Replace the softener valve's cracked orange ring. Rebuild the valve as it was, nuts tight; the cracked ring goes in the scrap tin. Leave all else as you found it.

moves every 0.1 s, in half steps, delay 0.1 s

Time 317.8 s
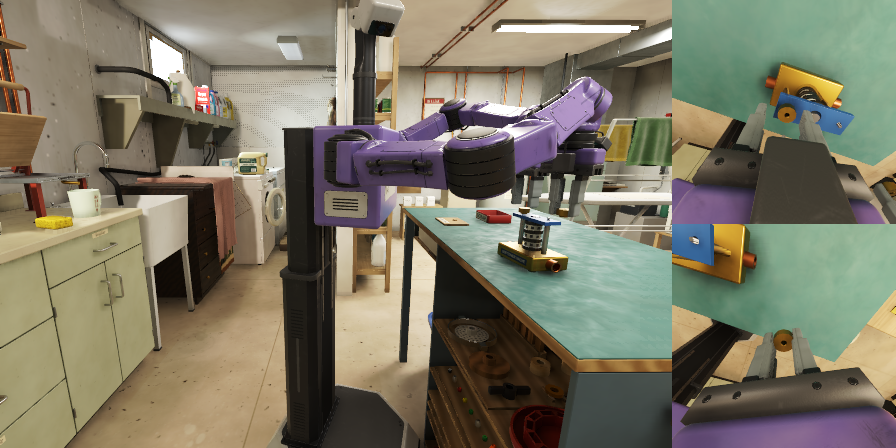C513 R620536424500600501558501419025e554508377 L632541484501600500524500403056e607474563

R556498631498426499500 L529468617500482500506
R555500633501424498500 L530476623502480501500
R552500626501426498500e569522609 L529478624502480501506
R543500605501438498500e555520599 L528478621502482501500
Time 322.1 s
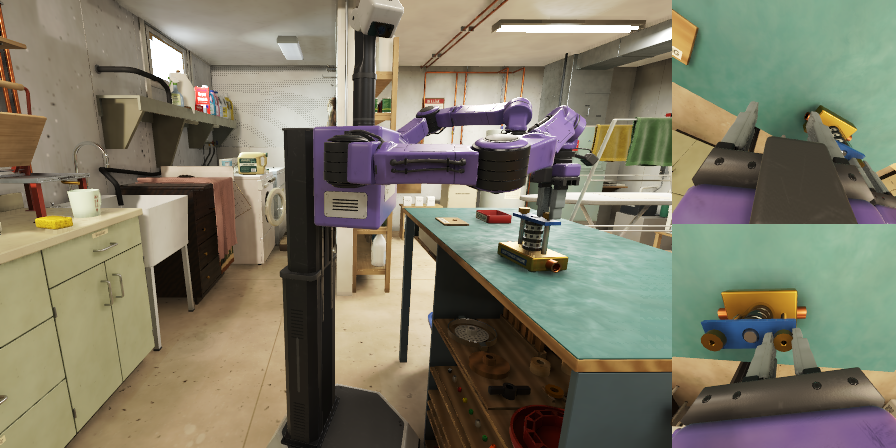C513 R634545458500600500516500401025e573509404 L642532525500600500544500410071e593477593

R501502498500656500500e495452496
R501502498500656500500
R501502498500656500500e493454500
R501502498500656500500
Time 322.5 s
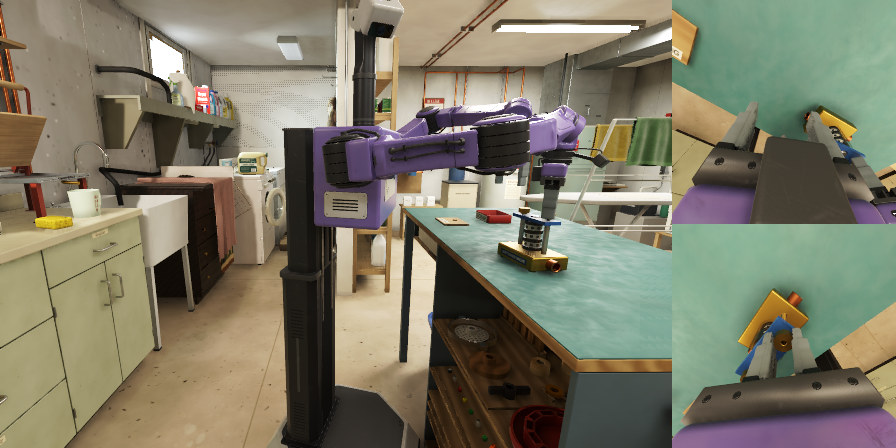C513 R634545458500600500433500426025e572501403 L642532525500600500544500410071e593477593

R501502498500656500500e494456505 L501500498
R502502497500656500500
R502502497500656500500
R502502497500656500500e491450513
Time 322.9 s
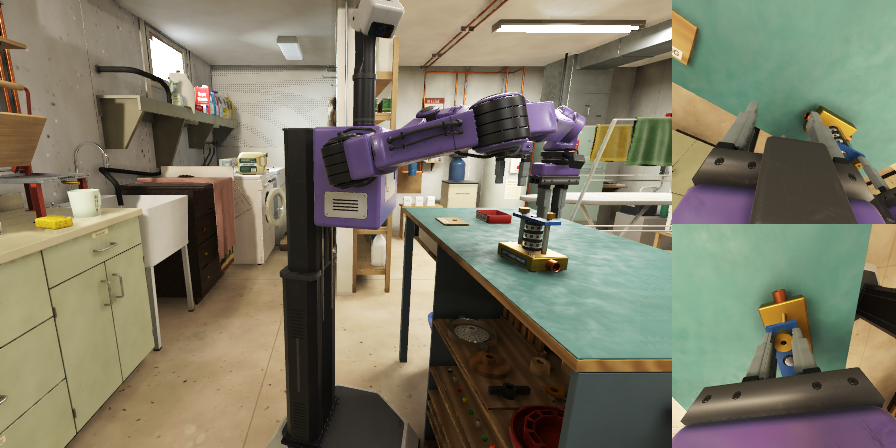C513 R635545459500600500400500506025e571493403 L642532525500600500544500410071e593477593

R501502496500656500500
R501502496500656500500e490454517
R500502497500656500500
R500502497500656500500e490454525
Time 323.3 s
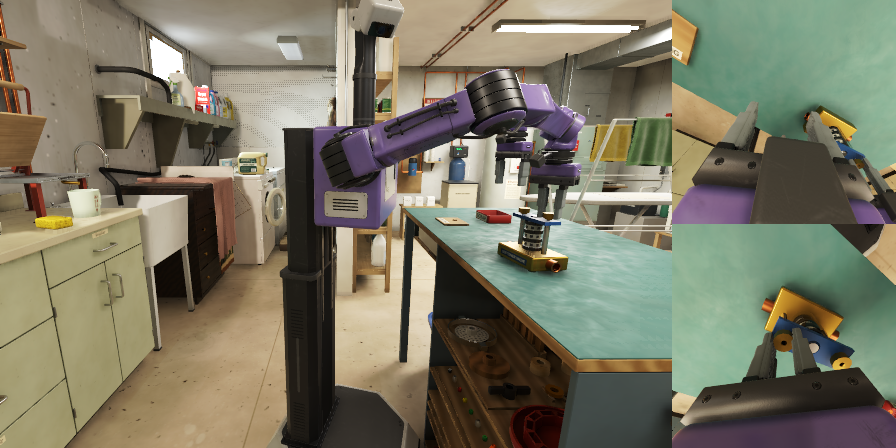C513 R635545458500600500442500582025e569484406 L642532525500600500544500410071e593477593

R500502497500656500500
R500502497500656500500e488456531
R500502497500656500500
R500502497500654500500e487458535
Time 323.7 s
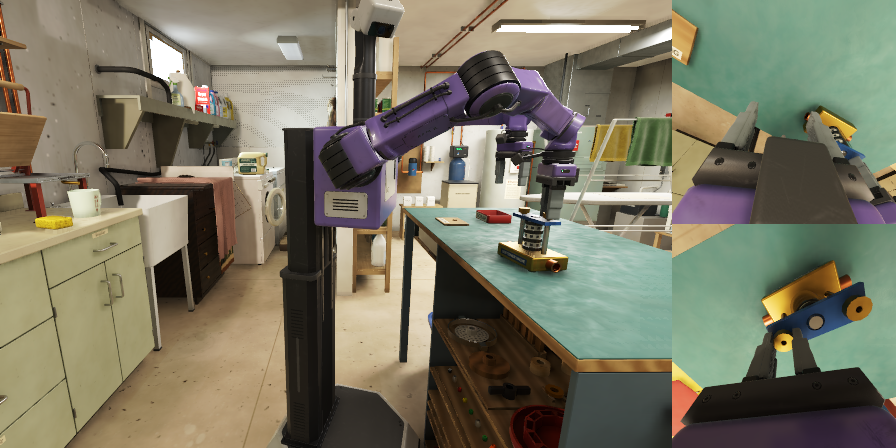C513 R635545458500600500528500596025e567476410 L642532525500600500544500410071e593477593

R498502499500654500500
R498502499500656500500e485460541
R498502499500656500500
R498502499500656500500
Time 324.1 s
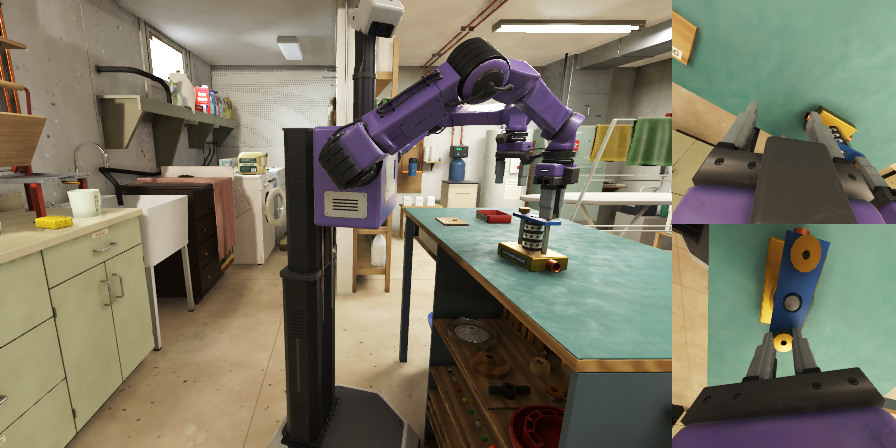C513 R635545458500600500592500539025e565469417 L642532525500600500544500410071e593477593

R497504500500654500500
R498504499500644500500e478462585
R500502500500602500500
hold
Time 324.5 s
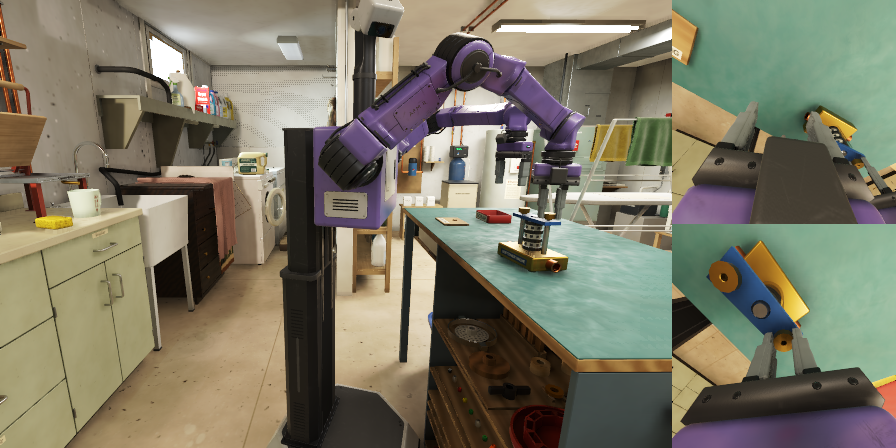C513 R634545458500600500589500455025e562462427 L642532525500600500544500410071e593477593

R501502498500520500500
hold
hold
hold
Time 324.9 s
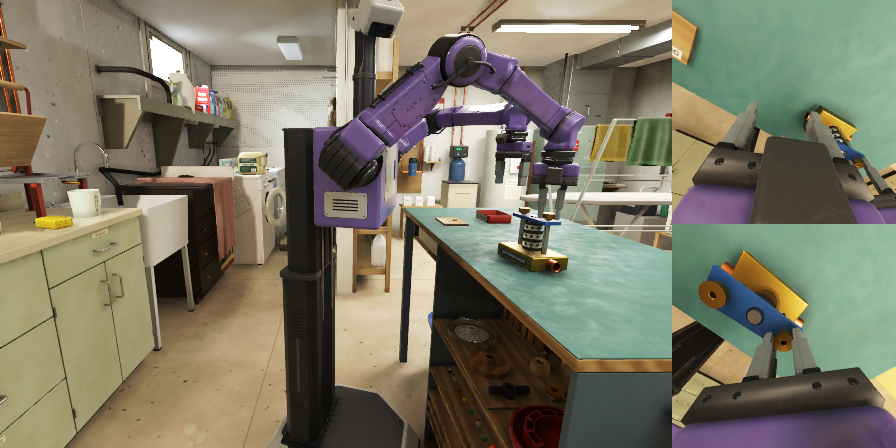C513 R634545458500600500581500442025e560460432 L642532525500600500544500410071e593477593

R501502498500492500512
R501502498500478500500
R502502501500436500500
R500500503500394500500
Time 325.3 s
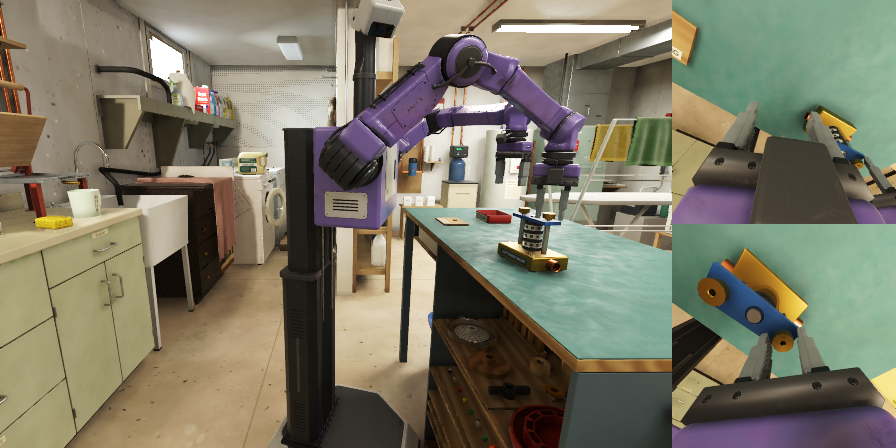C513 R635546458500600500585500447037e561461432 L642532525500600500544500410071e593477593

R499500502500362500500
R500498500500348500500e514526443
R500500500500344500500
R501500498500344500500e516536440
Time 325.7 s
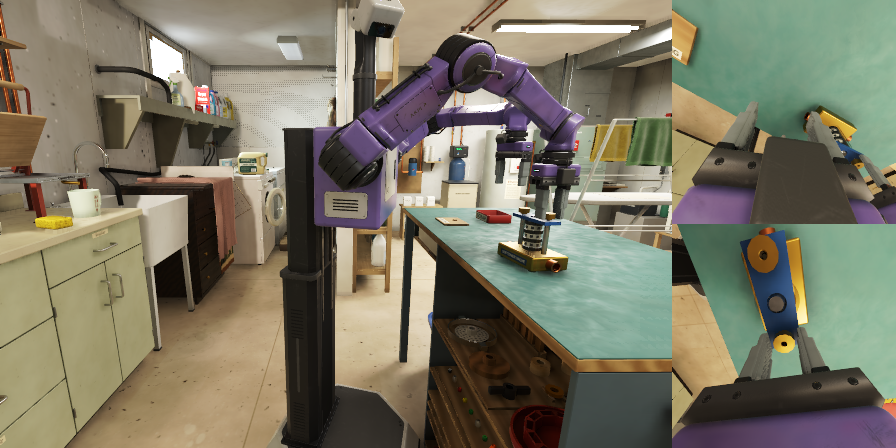C513 R635546458500600500598500521037e562463426 L642532525500600500544500410071e593477593

R500500500500344500500
R500498500500346500500
R500498500500346500500e515542454
R500500500500344500500
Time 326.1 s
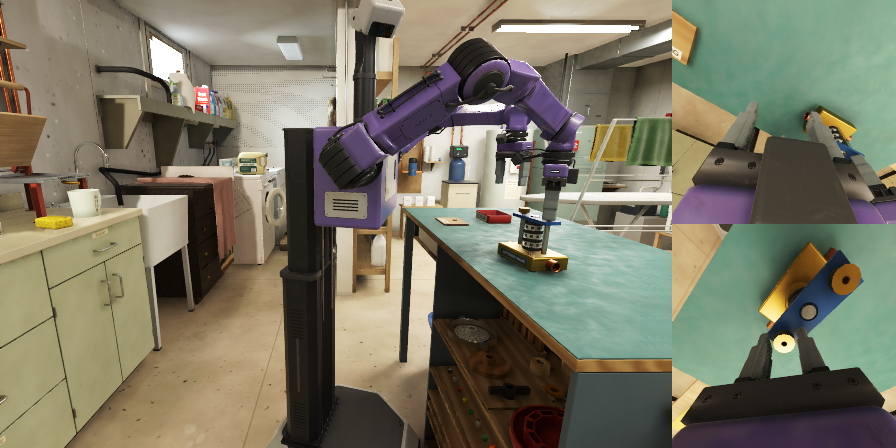C513 R635546458500600500545500589037e565469417 L642532525500600500544500410071e593477593

R500500500500344500500e516550457
R501500498500344500500
R500500500500346500500e513550468
R500500500500346500500
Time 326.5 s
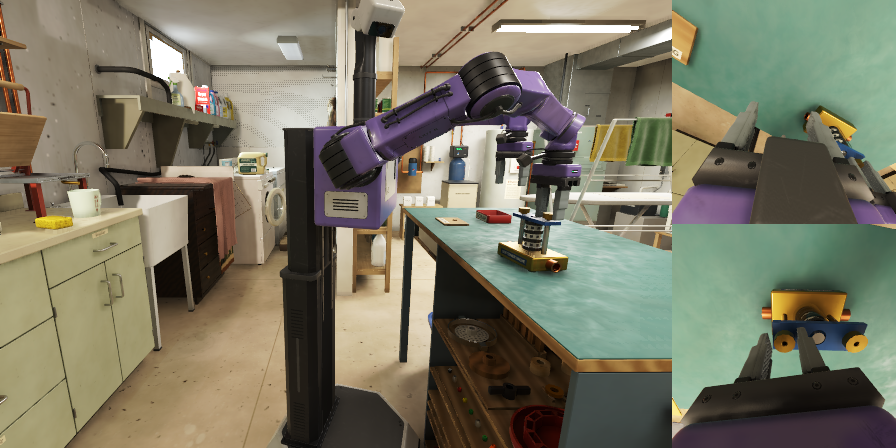C513 R635546458500600500458500591037e567476410 L642532525500600500544500410071e593477593

R498500499500344500500e513552475
R500500500500344500500
R500500500500344500500e511552481
R500500500500344500500
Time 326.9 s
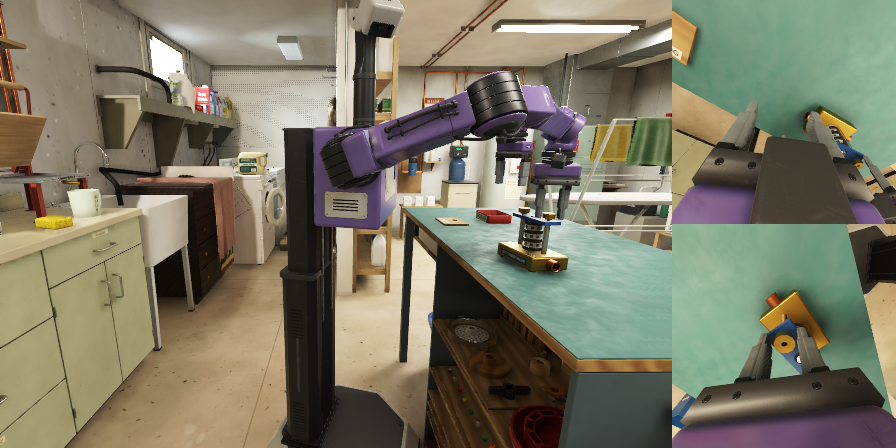C513 R635545458500600500403500524037e569485405 L642532525500600500544500410071e593477593

R500500500500344500500e509552487
R500498500500344500500
R500498500500346500500e507554490
R500498500500346500500
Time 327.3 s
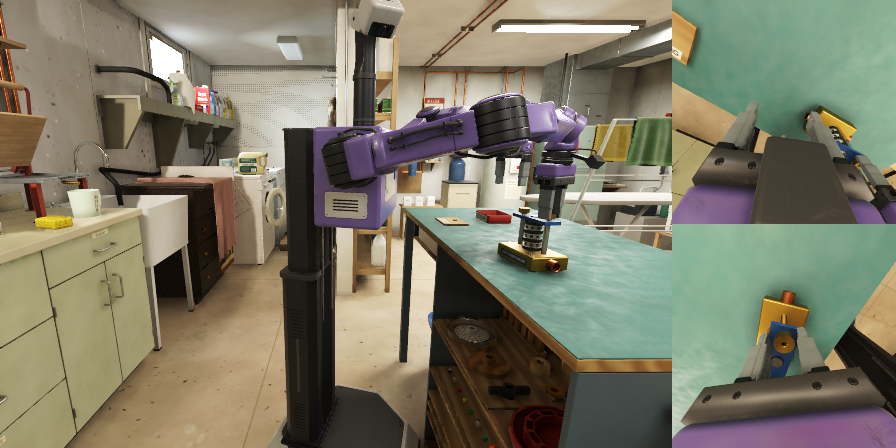C513 R635545458500600500421500439037e571493403 L642532525500600500544500410071e593477593

R500500500501344498500e508552496
R500500500501344498500e507556497
R500500500500344500500
R498500499498344499500e506552505
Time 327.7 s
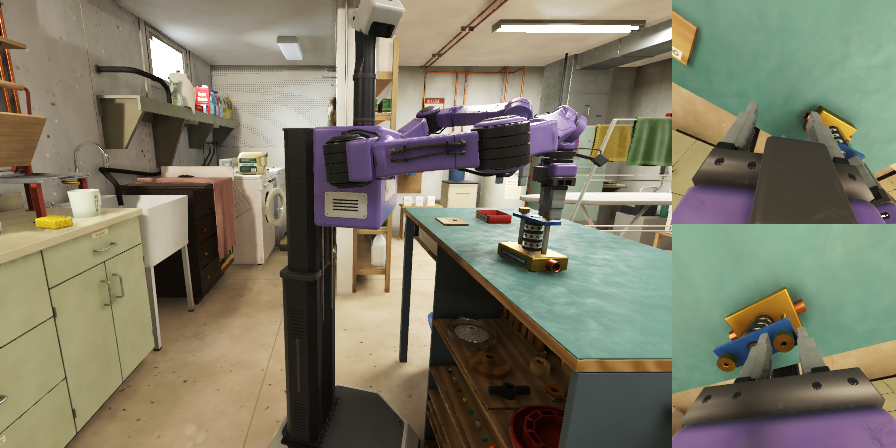C513 R635545458500600501498501400037e573501403 L642532525500600500544500410071e593477593

R500502500498344499500
R500500500500344500500e505552511
R500500500500346500500
R500500500500358500500e506548516
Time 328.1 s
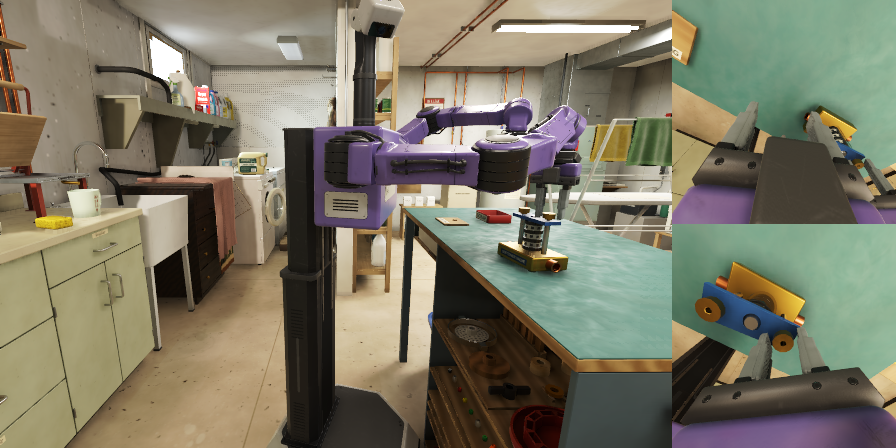C513 R635545458500600500577500436037e574510404 L642532525500600500544500410071e593477593

R500500500500398500500
R500500500500446500463
R500500500500488500500
R500500500500516500500
